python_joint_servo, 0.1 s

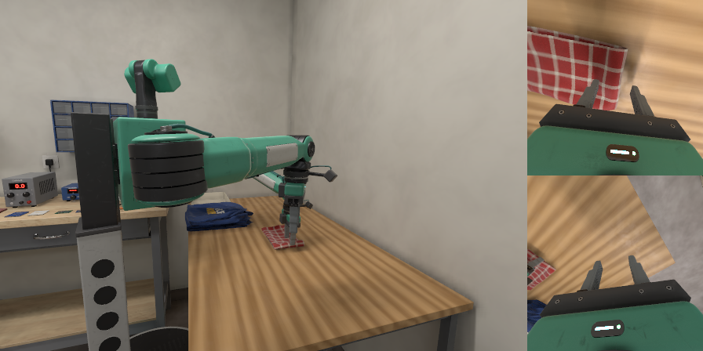R joints 91 106 -87 128 -88 92 -112, 333 -519 240, 0 0 -100, -72 -70 0, 50. L joints 82 -21 -112 53 95 -73 55, 557 -229 44, 1 5 -100, -33 -94 -6, 60. Torso joints 674. Base. Camera -98 -1018 477, 54 83 -15, 84 -55 1
right.servo_j([1.580, 1.844, -1.525, 2.241, -1.538, 1.613, -1.947])
right.gripper.move(0.050)
left.servo_j([1.439, -0.362, -1.962, 0.918, 1.651, -1.268, 0.961])
left.gripper.move(0.060)
torso.move(0.674)
base.move(0.000, 0.000, 0.000)

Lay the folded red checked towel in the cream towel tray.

left.servo_j([1.434, -0.363, -1.963, 0.912, 1.649, -1.266, 0.958])
